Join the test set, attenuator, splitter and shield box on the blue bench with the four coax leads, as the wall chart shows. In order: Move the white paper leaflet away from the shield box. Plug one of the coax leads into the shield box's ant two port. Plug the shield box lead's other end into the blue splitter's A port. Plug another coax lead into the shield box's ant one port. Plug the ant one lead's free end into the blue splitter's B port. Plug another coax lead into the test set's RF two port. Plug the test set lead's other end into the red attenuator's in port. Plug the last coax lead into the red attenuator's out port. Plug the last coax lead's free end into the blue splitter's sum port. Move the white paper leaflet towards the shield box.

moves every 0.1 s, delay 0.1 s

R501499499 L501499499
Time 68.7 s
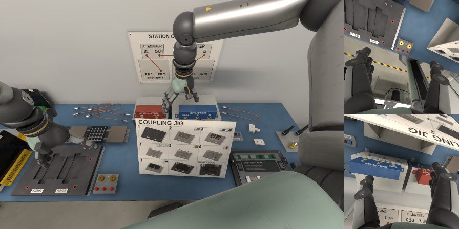C551 R513612360501600500404501471126t500425645i523574647m500574647r477574647e578515331 L417611302500600500596500529126t500576645i523426647m500426647r477426647e372515248 E483551

Ri500503499r500503499
Ri500511495r500511495
Ri500517491r500517491
Ri500521487r500521487
Ri500517489r500517489
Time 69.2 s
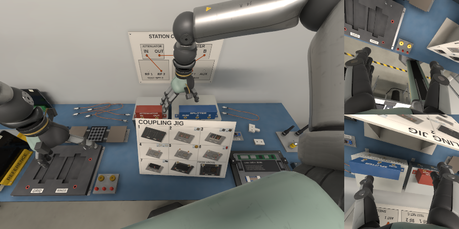C551 R514612360501600500404501471126t500425645i523586641m500574647r477586641e578515331 L417611302500600500596500529126t500576645i523426647m500426647r477426647e372515248 E483551

Ri500512492r500512492
Ri500508494r500508494
hold
hold
Li500498499r500498499
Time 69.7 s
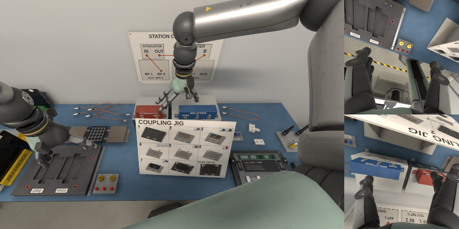C551 R513612360501600500404501471126t500424645i523602630m500574647r477602630e578515331 L417611302500600500596500529126t500576645i523426647m500426647r477426647e372515248 E483551

Li500490495r500490495
Li500486493r500486493
Li500480489r500480489
Li500485491r500485491
Li500487491r500487491
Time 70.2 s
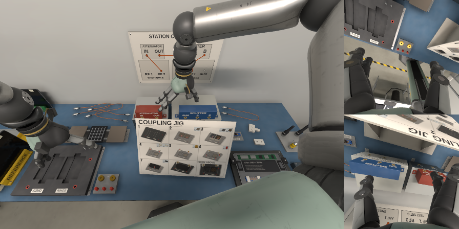C551 R513612360501600500404501471126t500424645i523602629m500574647r477602629e578515331 L417611302500600500596500529126t500576645i523413640m500426647r477413640e372515248 E483551

Li500491492r500491492
hold
Li500496497r500496497
Rt500504500m500496500 Lt500496500m500504500
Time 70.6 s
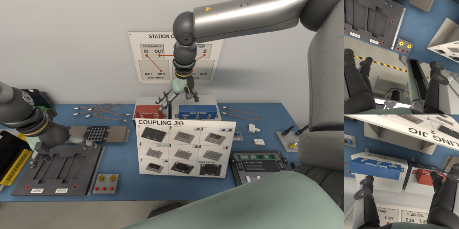C551 R513612360501600500404501471126t500424645i523602629m500574647r477602629e578515331 L417611302500600500596500529126t500576645i523400631m500426647r477400631e372515248 E483551

R501498499t500507500m500493500 L501498499t500493500m500507500
Rt500510500m500490500 Lt500490500m500510500
Rt500511500m500490500 Lt500489500m500510500
Rt500509500m500490500 Lt500491500m500511500
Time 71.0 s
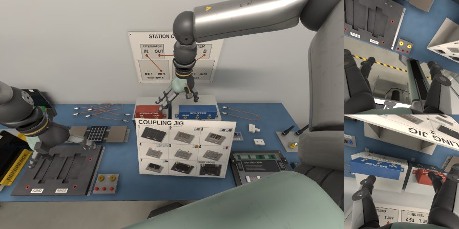C551 R514612360501600500404501471118t500431645i523602629m500566647r477602629e578515331 L417611302500600500596500529118t500569645i523397629m500433647r477397629e372515248 E483551

Rt500508499m500489499 Lt500492500m500511500
Rt500506499m500489499 Lt500494500m500511500
Rt500506500m500489500 Lt500494500m500511500
Rt500507500m500490499 Lt500494499m500511498
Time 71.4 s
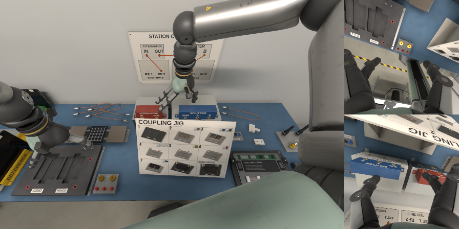C551 R514612360501600500404501471092t500442645i523602629m500552646r477602629e578515331 L417611302500600500596500529093t500559646i523397629m500448647r477397629e372515248 E483551

R501499498t500508500m500489494 L501498498t500493499m500511493
Rt500509500m500489490 Lt500492499m500511489
Rt500509499m500489486 L501499498t500491499m500511486
Rt500509496m500490489 Lt500491497m500510490
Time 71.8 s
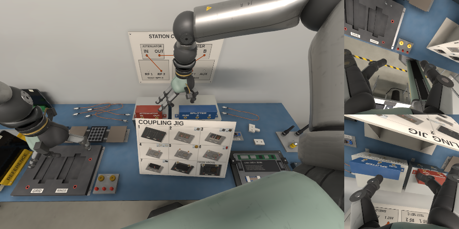C551 R514612359501600500404501471073t500448645i523602629m500539641r477602629e578515331 L417611302500600500596500529073t500552645i523397629m500461641r477397629e372515248 E483551

Rt500509493m500490494 Lt500491493m500510494
Rt500509491m500490498 Lt500491490m500510498
Rt500509488m500490500 Lt500490488m500507500
Rt500509489m500495499 Lt500490490m500505500
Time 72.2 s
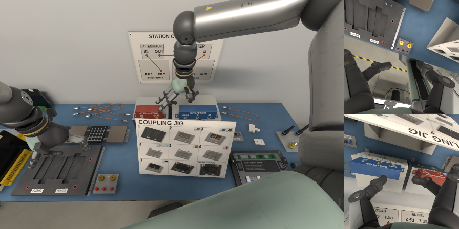C551 R514612359501600500404501471050t500460640i523602629m500527631r477602629e578515331 L417611302500600500596500529050t500541640i523397629m500473631r477397629e372515248 E483551

Rt500509493m500495500 Lt500491493m500505500
Rt500507497 Lt500492497
Rt500507500 Lt500493499
Rt500506501m500499500 Lt500494501
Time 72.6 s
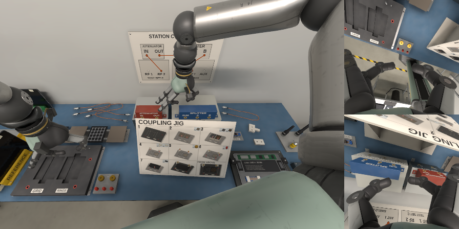C551 R514612359501600500404501471032t500470629i523602629m500520631r477602629e578515331 L417611302500600500596500529032t500530628i523397629m500480631r477397629e372515248 E483551

R501499497500496501500t500503501m500504500 Lt500494501
R502498492498487502500t500502500
R502498488497478503500 Lt500500499m500501500
R502498487496472503500 Lt500497498i500502501m500507497r500502501
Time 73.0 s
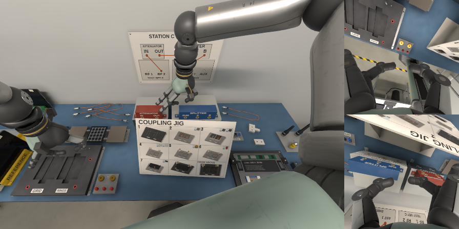C551 R514612357499600498409498459029t500475629i523602629m500522631r477602629e580515330 L417611302500600500596500529024t500523630i523397629m500481631r477397629e372515248 E483551

R503498486496470504500 Lt500499500i500501500m500501500r500501500
R502498485495469504500e503496497 Lt500498499i500501500m500503499r500501500
R502498484495469504500e500494497 Lt500499500i500498499m500497501r500498499
R502498484495468504500 Lt500499500m500497501
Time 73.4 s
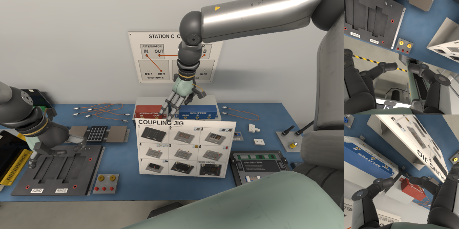C551 R514611352496600491432491427030t500476629i523602629m500523631r477602629e582514329 L417611302500600500596500529020t500522629i523399630m500484630r477399630e372515248 E483551

R502498485496469504500
R501498486496471504500
R501498488496475503500
R502499490497480502500
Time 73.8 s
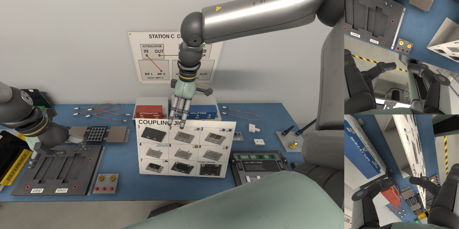C551 R515610346497598482472482406030t500476629i523602629m500523631r477602629e582512328 L417611302500600500596500529022t500521629i523397629m500481631r477397629e372515248 E483551

R502499493498486502500
R501499496499494501500
hold
R501499499500500500500
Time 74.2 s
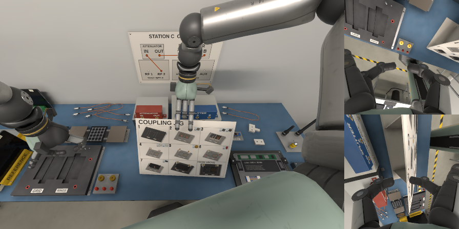C551 R515610343498598478493478403030t500476629i523602629m500523631r477602629e581512328 L417611302500600500596500529022t500521629i523397629m500481631r477397629e372515248 E483551

hold
hold
R500509493t500503500m500497500e497502502
R499519487t500501499m500499499
R499524485t500506497i500499501m500490495r500499501
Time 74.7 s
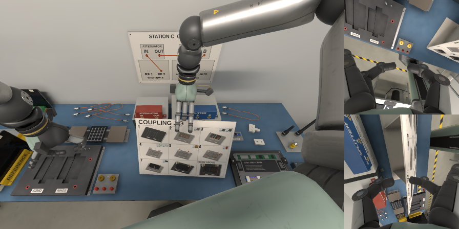C551 R515613341498598478493478403028t500477629i523602629m500522631r477602629e581512328 L417611302500600500596500529022t500521629i523397629m500481631r477397629e372515248 E483551

R500523486t500501500i500500499m500498500r500500499
R500520488
R500515491t500506498i500499501m500490497r500499501
R500507494t500499501i500502498m500500501r500502498
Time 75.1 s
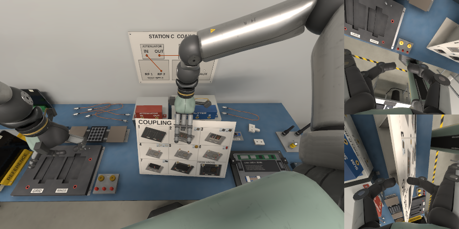C551 R515623336498598478493478403020t500479628i523599632m500517630r477599632e581518331 L417611302500600500596500529022t500521629i523397629m500481631r477397629e372515248 E483551

R501501497t500501500m500498500
Rt500499501i500504497m500505502r500504497
hold
Rt500501501m500499501
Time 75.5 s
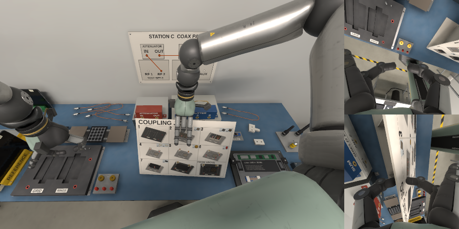C551 R515624335498598478493478403019t500480629i523601631m500516630r477601631e581518331 L417611302500600500596500529022t500521629i523397629m500481631r477397629e372515248 E483551

Rt500505500m500496501
Rt500506500
Rm500495500
Rt500504500m500495500
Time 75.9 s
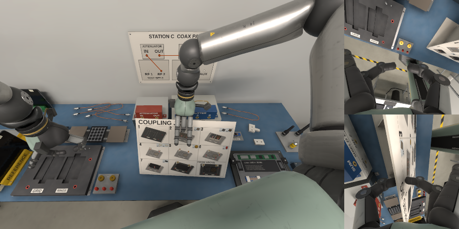C551 R515624335498598478493478403012t500484629i523603629m500514631r477603629e581518331 L417611302500600500596500529022t500521629i523397629m500481631r477397629e372515248 E483551

Rt500503500m500495500
Rt500503500m500495500
Rt500504500m500500499
Rt500504499m500500499
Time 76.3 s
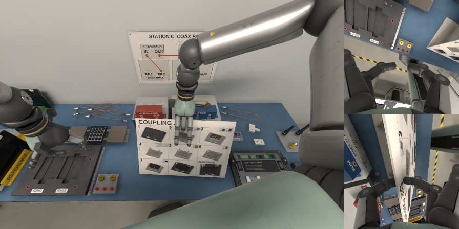C551 R515623335498598478493478403005t500487629i523603629m500510631r477603629e581518331 L417611302500600500596500529022t500521629i523397629m500481631r477397629e372515248 E483551

Rt500504499
Rt500504500
Rt500501499i500499501m500497498r500499501
Rt500505496i500495504m500489494r500495504
Rt500509493i500494505m500482489r500494505
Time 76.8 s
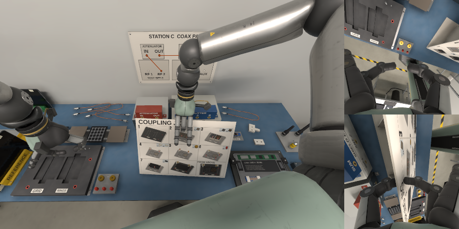C551 R515624335498598478493478403002t500491629i523603629m500511631r477603629e581518331 L417611302500600500596500529022t500521629i523397629m500481631r477397629e372515248 E483551

Rt500510492i500494505m500481487r500494505
Rt500511493i500494505m500481488r500494505
Ri500494505r500494505
Ri500493505r500493505
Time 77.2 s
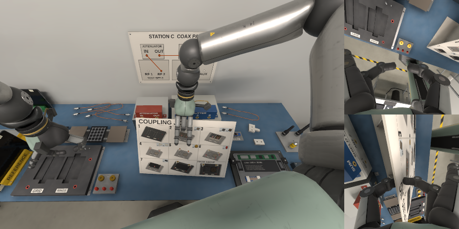C551 R515624335498597478494478403001t500491628i523595635m500509630r477595635e581518331 L417611302500600500596500529022t500521629i523397629m500481631r477397629e372515248 E483551

Ri500493504r500493504
R500500497i500494504r500494504
R500497491i500493504r500493504
R500493483i500493504r500493504
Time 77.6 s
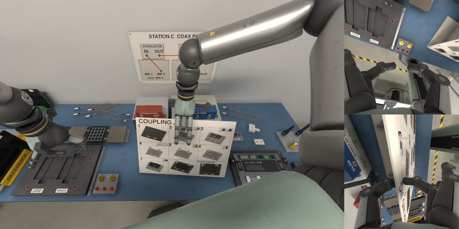C551 R515623335498597478493478403000t500491628i523588640m500509630r477588640e581518331 L417611302500600500596500529022t500521629i523397629m500481631r477397629e372515248 E483551

R499491478
R499490476
R499491475i500497501r500497501e501493496
R499492475
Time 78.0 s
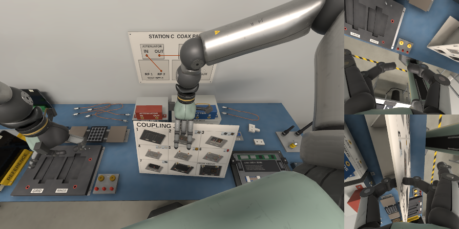C551 R514619326498598478493478403000t500492628i523582644m500508630r477582644e583516329 L417611302500600500596500529022t500521629i523397629m500481631r477397629e372515248 E483551

R499493474
R499494475i500498501r500498501
R499494478
R499495481
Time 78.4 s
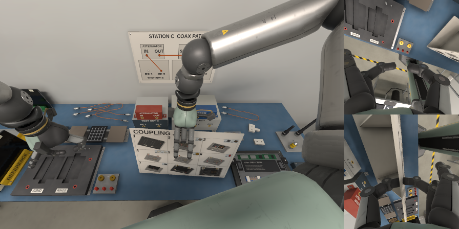C551 R514616317498598478494478403000t500492627i523579644m500508630r477579644e584514328 L417611302500600500596500529022t500521629i523397629m500481631r477397629e372515248 E483551

R499494486
R499493490
R498494488500499500500
R496496482500498500500
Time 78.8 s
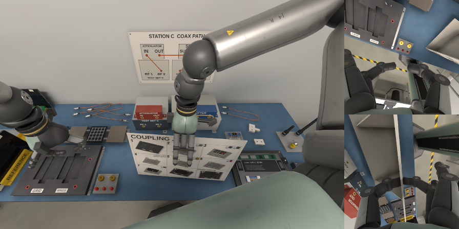C551 R513614311498598478493478403000t500492628i523578645m500508630r477578645e584513328 L417611302500600500596500529022t500521629i523397629m500481631r477397629e372515248 E483551

R494498478500497500500
R494499476500497500500e486495502
R494499475500497500500e485495502
R494498476500497500500e486497502
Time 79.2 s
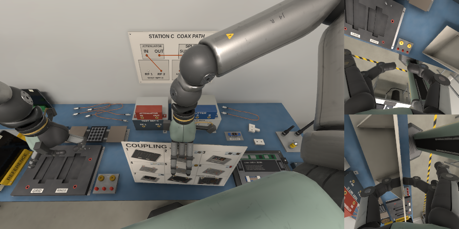C551 R511614302499598478497478402000t500492628i523578645m500508630r477578645e579512328 L417611302500600500596500529022t500521629i523397629m500481631r477397629e372515248 E483551

R495500480e487499502
R497501486500498500500e490500502
R499503494e494502502
R500505502e498504503
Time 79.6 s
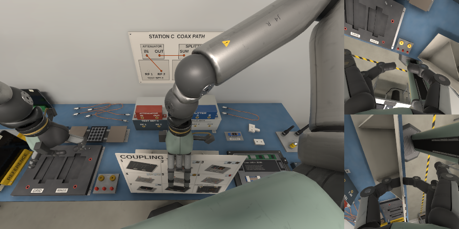C551 R508614294500598478501478402000t500492628i523578645m500508630r477578645e574511329 L417611302500600500596500529022t500521629i523397629m500481631r477397629e372515248 E483551

R501505511e502504502
R502504518e505505502
R502504523e505505502
R501506523e503505502
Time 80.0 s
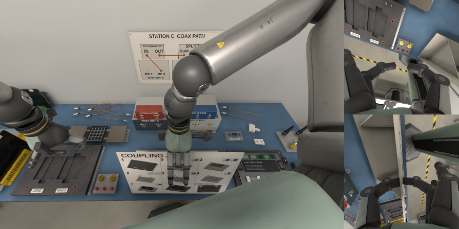C551 R508617299500598478501478402000t500492628i523578645m500508630r477578645e574512330 L417611302500600500596500529022t500521629i523397629m500481631r477397629e372515248 E483551

R501507523e501505502
R501509522e500506503
R501510520e499506503
R501510518e498506503
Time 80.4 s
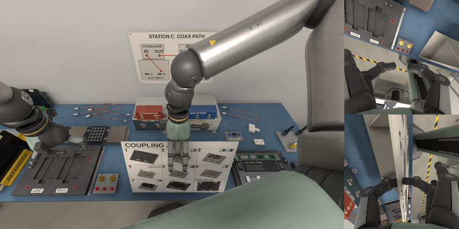C551 R508620309500597478501478403000t500491629i523578645m500508630r477578645e575515331 L417611302500600500596500529022t500521629i523397629m500481631r477397629e372515248 E483551

R501509515
R501507511
R501504506
hold
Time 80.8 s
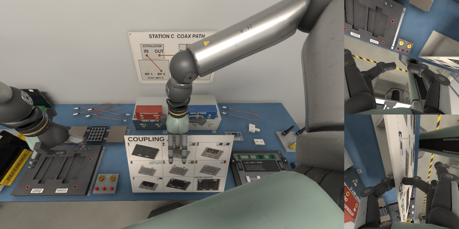C551 R508623316500597477501477403000t500490629i523578645m500508630r477578645e575517332 L417611302500600500596500529022t500521629i523397629m500481631r477397629e372515248 E483551

R501501499
hold
Rt500509494m500486491 L501499501500498500500
Rt500503498m500495497 L500498504499489500500
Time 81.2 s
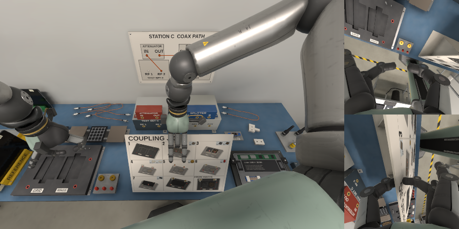C551 R508623317500597478501478403000t500490629i523578645m500509630r477578645e575517332 L417611302500600500596500529022t500521629i523397629m500481631r477397629e372515249 E483551

R500500500t500499500m500499500 L498497507499478499500
R500499500m500500501 L497497510499470498500
R501496501t500499500m500501500 L497497511499467498500
R501481509t500499500m500501500 L497496511498466498500e502500506
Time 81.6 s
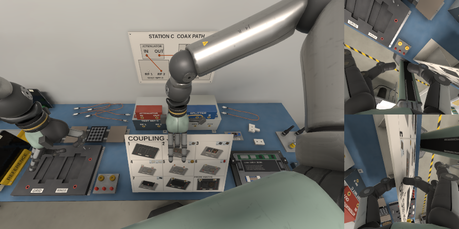C551 R508623317500598478501478402002t500489629i523578645m500510630r477578645e574517332 L416610305502600499584499555022t500521629i523397629m500481631r477397629e372516250 E483551

R499466518t500496500m500503500 L497496511498466498500
R494466525501497502500t500492500i500508496m500506500r500508496 L497496511498465499500
R487475530502492503500t500491500i500514492m500508500r500514492 L497497510498466498500
R475486538503486504500i500517490r500517490e473490499 L497496511499466498500
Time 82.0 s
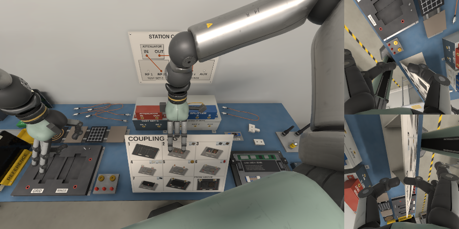C551 R506612326499598479505479402011t500485629i523581644m500514630r477581644e575510329 L415609311506600498539499592022t500521629i523397629m500481631r477397629e372518252 E483551

R466494544504482505500i500513491r500513491e462493502 L496497511500465498500
R462497547505479506500i500512491r500512491e459498503 L496497511500465498500
R463498547506479507500e460501502 L497496511501466498500
R465498547506480507500i500506495r500506495 L498496510501466498500
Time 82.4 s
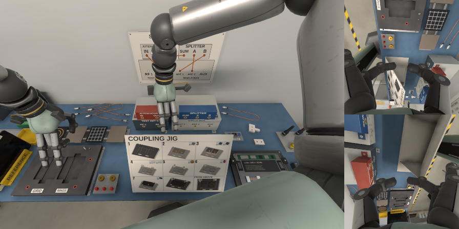C551 R494609343497599483529484405021t500480629i523596634m500519630r477596634e563508329 L413608315510600501495500600022t500521629i523397629m500481631r477397629e371519251 E483551

R468497543505481507500 L498496510502466497500e498503498
R473498535505484506500 L498496510502465497500
R480499526504488505500 L498496510501465498500
R490499514 L498496510501465498500
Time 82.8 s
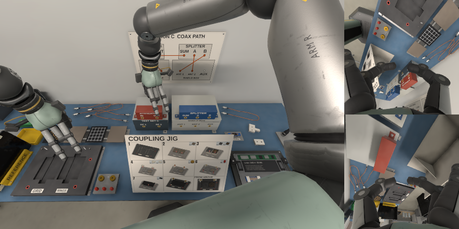C551 R478609363492599489556495418022t500479629i523602629m500519630r477602629e545511329 L412606321511599510440499580022t500521629i523397629m500481631r477397629e370522249 E483551

R498499505501498501500 L498496511502465498500
L499496510502466499500
L499496510502466500500e504497507
L498496511503465500500e505496508
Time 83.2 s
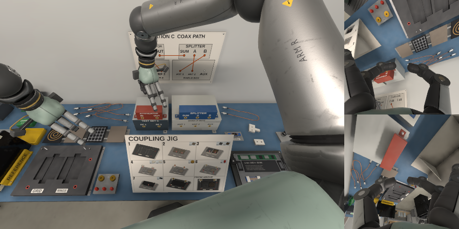C551 R476608366491599489560497420022t500479629i523602629m500519630r477602629e544511329 L410605326507598517408500540022t500521629i523397629m500481631r477397629e370522251 E483551

R502499499 L498496511503465500500e506497511
L499497510503466500500e509492513
L499497511503466501500e513486515
L498496510503468501500e513489516
